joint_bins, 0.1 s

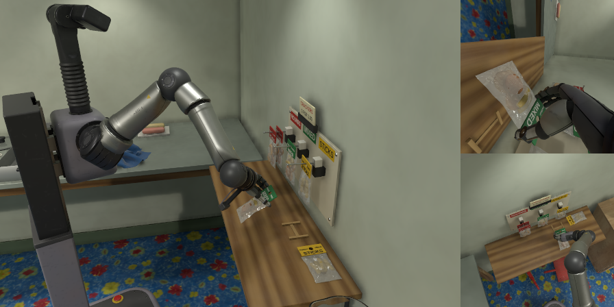R joints 135 14 -53 104 -87 77 -13, 458 -413 118, 63 -23 -74, 35 94 1, 65, tips 13 1 105, 18 78 106, 3 79 105, -10 78 102. Torso joints 721. Base. Camera -91 -1182 688, 45 79 -41, 86 -50 -2

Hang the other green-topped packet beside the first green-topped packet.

133 128 130 137 138 129 111 158 128 128 128 128 128 128 128 128 128 128 128 128 128 128 128 128
